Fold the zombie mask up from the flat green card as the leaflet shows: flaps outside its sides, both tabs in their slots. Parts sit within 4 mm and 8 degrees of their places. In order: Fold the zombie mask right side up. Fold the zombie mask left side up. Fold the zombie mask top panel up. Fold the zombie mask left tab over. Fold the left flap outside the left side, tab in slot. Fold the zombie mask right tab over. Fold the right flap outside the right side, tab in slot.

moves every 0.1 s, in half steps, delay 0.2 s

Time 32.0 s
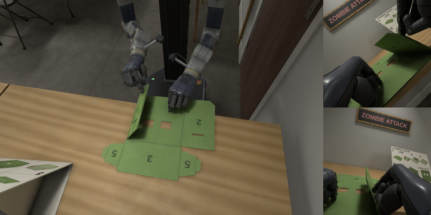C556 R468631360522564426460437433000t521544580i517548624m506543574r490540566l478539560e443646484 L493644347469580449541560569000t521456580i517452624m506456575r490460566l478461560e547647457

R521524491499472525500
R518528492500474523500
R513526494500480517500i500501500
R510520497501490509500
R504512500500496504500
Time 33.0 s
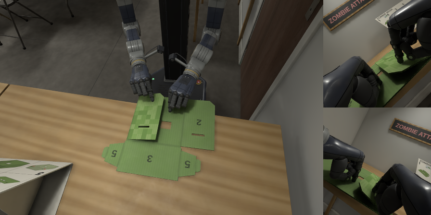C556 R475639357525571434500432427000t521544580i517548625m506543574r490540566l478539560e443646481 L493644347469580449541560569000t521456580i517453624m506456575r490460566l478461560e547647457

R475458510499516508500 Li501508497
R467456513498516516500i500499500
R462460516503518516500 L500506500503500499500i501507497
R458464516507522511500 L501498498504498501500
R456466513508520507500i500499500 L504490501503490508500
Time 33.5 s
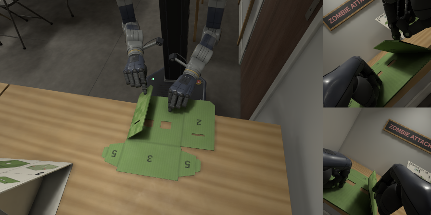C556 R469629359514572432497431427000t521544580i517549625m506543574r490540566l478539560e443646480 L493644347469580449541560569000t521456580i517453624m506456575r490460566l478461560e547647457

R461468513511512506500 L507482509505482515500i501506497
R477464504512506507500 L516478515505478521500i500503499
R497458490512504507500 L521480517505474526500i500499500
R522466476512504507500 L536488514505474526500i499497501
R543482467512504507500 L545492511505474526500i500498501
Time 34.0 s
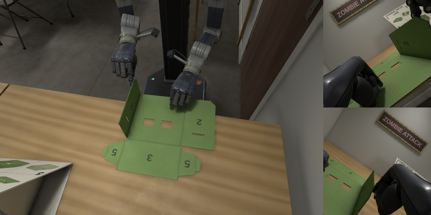C556 R458620362498578437491437423000t521544580i517547624m506543574r490540566l478539560e443647472 L495641348466579448527560575000t521457581i518458622m506456575r490460566l478461560e549647459

R536492477509502504500 L534498506504482517500i500498501
R515498493 L514498503502492507500
L501498503i499498501
Li499498501
hold
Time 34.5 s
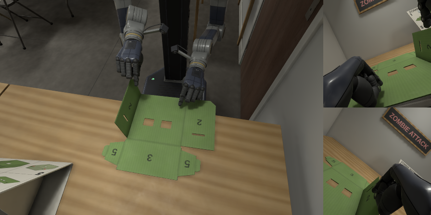C556 R464616357493583444492444418000t521544580i517547624m506543574r490540566l478539560e444645454 L503639350463575445502560580000t521456580i518455624m506456575r490460566l478461560e553646465

hold
hold
R500500500 Li500499500
hold
hold
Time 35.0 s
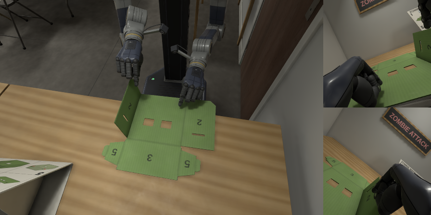C556 R464616357494583444492444418000t521544580i517547624m506543574r490540566l478539560e444645455 L503639350463575445502560580000t521456580i517453624m506456575r490460566l478461560e553646465

Li500502500
hold
R504504500 L504498501499498502500i500501500
R516512491502502501500 L516498504502492507500i500499501
R527520485 L525498507502488511500
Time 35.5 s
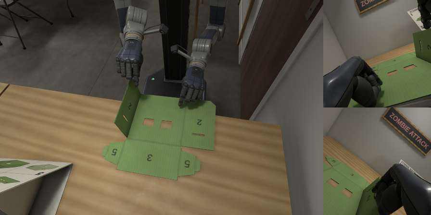C556 R464616357494583444492444418000t521544580i517547624m506543574r490540566l478539560e444645454 L503639350463575445502560580000t521456580i517454624m506456575r490460566l478461560e553646465

R531522482501502503500 L529498507504486512500
R525526484501502503500 L529500507504484512500
R517532489 L528498506501484513500
R508540495501500503500 L527498508501486513500
R506542496501500503500 L527498508504486512500
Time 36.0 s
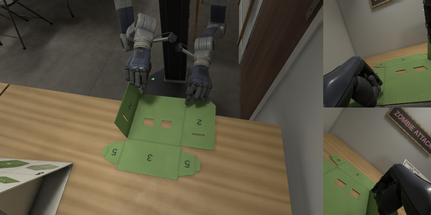C556 R471622352491584446491445417000t521544580i517547624m506543574r490540566l478539560e445644452 L510639351462572442485557581000t521456580i518454624m506456575r490460566l478461560e555646468

R506542496 L527498508504486512500
R505540498499502502500 L525498507501486513500
R504540500 L527498508501484513500
R505540498501500503500 L527498508504484512500
R503536497 L524498509504486512500
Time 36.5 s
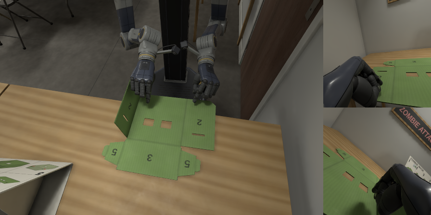C556 R472634351489584446491446417000t521544580i517547624m506543574r490540566l478539560e444645457 L517638352461569439468552579000t521456580i518454624m506456575r490460566l478461560e557644473

R501526498 L517502511502486511500
R499518502 L515502512502484511500e509496510
R499514502 L512502513501486513500
R501514503500498500500 L510502514501486513500
R501512503 L507504515504484512500
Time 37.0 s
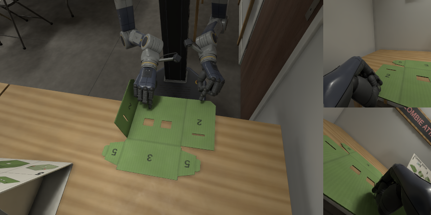C556 R473642350489584447492446416000t521544580i517547624m506543574r490540566l478539560e444646461 L523638355462566435451545574000t521456580i518454624m506456575r490460566l478461560e558643476

R499512502 L505504515504484512500
R500510500 L503504516501486513500
R500512500500498500500 L504504517501486513500
L505506515504486512500
L503506514504486512500
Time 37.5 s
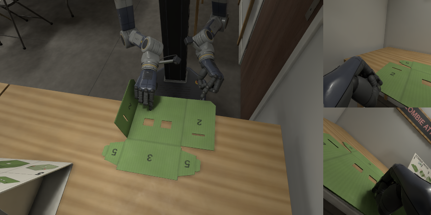C556 R473644350489584446493445416000t521544580i517547624m506543574r490540566l478539560e444646462 L524639359463562431436536567000t521456580i518454624m506456575r490460566l478461560e559642479

Ri500501500 L503504514501486513500
R500512500502498501500 L503506514503484516500
L504514517504478519500
Ri500503501 L503524514504474523500
L502532507505474526500
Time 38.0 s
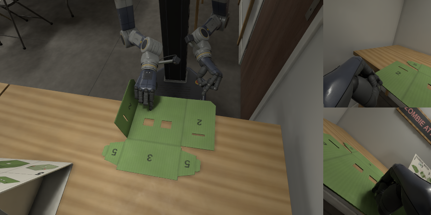C556 R473644350490583446495445417000t521544580i517547624m506543574r490540566l478539560e444646463 L526641362465559427422525558000t521456580i518454624m506456575r490460566l478461560e560642480

Ri499503501 L500536500505474526500
L500536496506474524500
L496532483505478521500
L492520465501488513500
Ri500501500 L491508452502494505500
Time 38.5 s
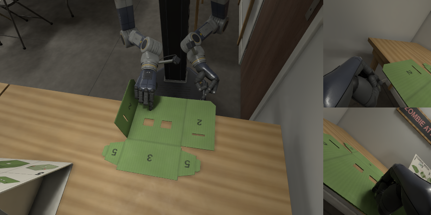C556 R473644350490583446495445417000t521544580i517548625m506543574r490540566l478539560e444646463 L526650363471555422407503537000t521456580i518454624m506456575r490460566l478461560e558643477

L489502449502498501500
R500510500 L492492459
Ri499503501 L500474478
L502458494499504497500
Ri500501500 L502456501495512492500i499498501
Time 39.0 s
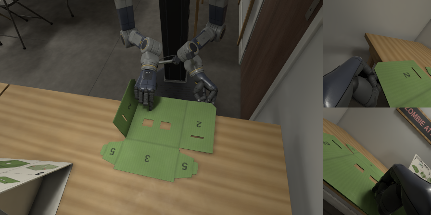C556 R473644350490583446495445417000t521544580i517549625m506543574r490540566l478539560e444646463 L524650351472555421406498533000t521456580i518453624m506456575r490460566l478461560e552646463

Ri500498499 L497458501493520485500
Ri500498499 L494462500491524479500
Ri501496499 L491464501489526479500
Ri501495498 L487466501489528479500
Ri501494498 L482468502491528477500
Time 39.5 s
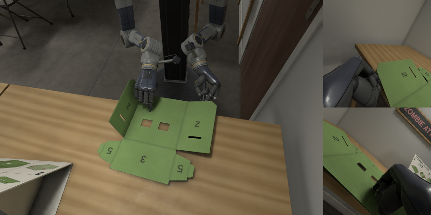C556 R473644350490583445495445417000t521544580i516555626m506543574r490540566l478539560e444646463 L524640351467555423412512547000t521456580i517450625m506456575r490460566l478461560e552646466

Ri501493498 L478470500491528477500
Ri501491498 L474474501489528479500
L471476504489528479500
L471478504491528477500i500502499
Ri501491497 L469482503491528477500i500503499
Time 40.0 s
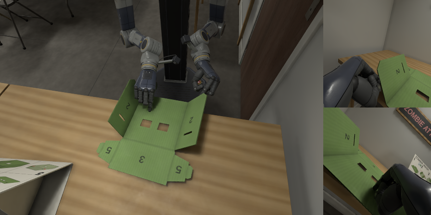C556 R473644350490583445494445417000t521544580i516554626m506543574r490540566l478539560e444646463 L518632351459556428432534565000t521456580i517450625m506456575r490460566l478461560e554645470

Ri502490497 L467486502491528479500
Ri502490497 L466492504491530479500
Ri502490497 L466496506489528479500i500503499
Ri502488496 L466500506490528477500i500503499
Ri502488495 L466504504491528477500
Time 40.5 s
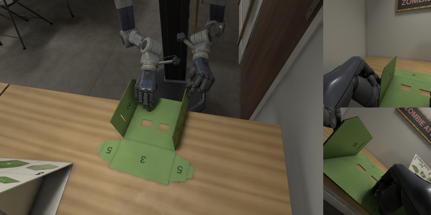C556 R473644350490583446494445417000t521544580i517551625m506543574r490540566l478539560e444646463 L509629352452559435460551576000t521456580i517451625m506456575r490460566l478461560e554645470

Ri502488495 L466506504491528477500i500502499
L466512504490528477500
Ri501488495 L469516503490528477500
Ri501489496 L471518504491528479500i500499500
L471522502491528479500
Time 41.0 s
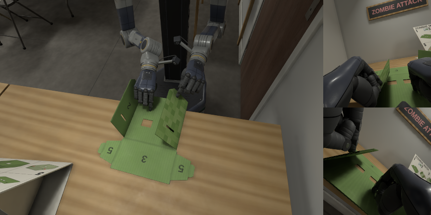C556 R473644350490583445494445417000t521544580i518548625m506543574r490540566l478539560e444646463 L500631353449564442493564577000t521456580i518455623m506456575r490460566l478461560e554645469

L474524501491528477500i500498501
L478526502490528477500i499497501
L481526504491524479500
L489522502495514490500
Ri500492497 L493516502499506497500i499497501
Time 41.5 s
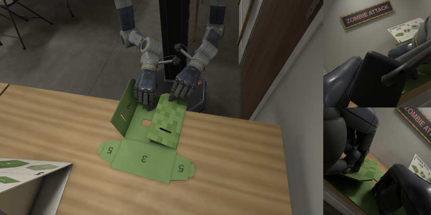C556 R473644350490583445494445417000t521544580i518546624m506543574r490540566l478539560e444646463 L494638354449570450526568569000t521456580i517453624m506456575r490460566l478461560e553646465

L497510503i500501500
L497504501i499498501
Ri501493497 Li500500499
Li500503498
Li500503499
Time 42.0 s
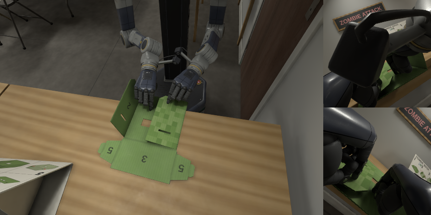C556 R473644350490583445495445417000t521544580i517547624m506543574r490540566l478539560e444646463 L492641354449571451531568567000t521456580i517451625m506456575r490460566l478461560e553646465

Ri501493497 Li501506498
Li501507497
Ri501492497 Li501505498
Ri501493497 L501498503i501504499
L504488501i501504499
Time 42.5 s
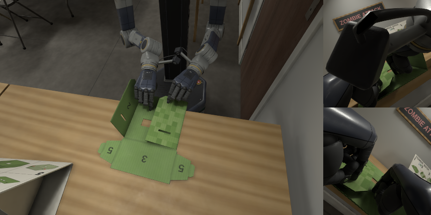C556 R473644350490583445495445417000t521544580i517547624m506543574r490540566l478539560e444646463 L492641354449571451530568567000t521456580i518455623m506456575r490460566l478461560e552646465

L506476500i501506497
Ri501493497 L513466501499494497500
Ri501493497 L519460501499486497500i500502499
L527458502496484494500
L534458500492486486500
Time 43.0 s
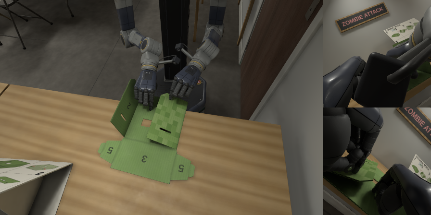C556 R473644350490583446495445417000t521544580i518546624m506543574r490540566l478539560e444646463 L495634354452571448528568568000t521456580i519461621m506456575r490460566l478461560e552646464

L540460496496482483500
L545462494501478485500
R501502503 L544466496506482489500i499497501
R499490502504500500500 L539470493509490488500i499494503
R498466499507498498500 L526464488514498486500i499493503
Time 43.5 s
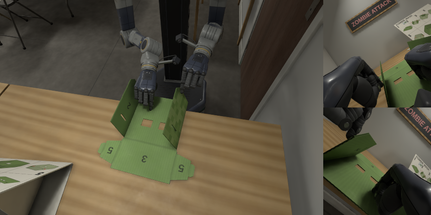C556 R473644350490583446495445417000t521544580i518545624m506543574r490540566l478539560e444646463 L506624353469575441525566571000t521456580i519460621m506456575r490460566l478461560e551646462

R497440497507494498500t500501500i500497499 L510456485516504485500
R493426480511492498500i499502501 L492454482519510484500
R484424462514490497500i500502501 L475458482523514483500e427466382
R478426445514488497500i500502501 L462472488525516484500
R474428434514488497500i500502501 L455488496525518484500
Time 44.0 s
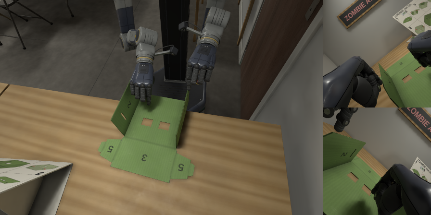C556 R472631346493588452497452412000t521544580i518544623m506543574r490540566l478539560e444644453 L509614349479586453535551579000t521456580i518453624m506456575r490460566l478461560e539645443

R473426430517490496500i499502501 L453496499525518486500
R475426431517490496500i499502501e484428396 L454498502525518486500
R479434438512490496500 L457500501522518487500
R479446449510492497500 L461500500519516488500
R487466472 L476498502512508492500
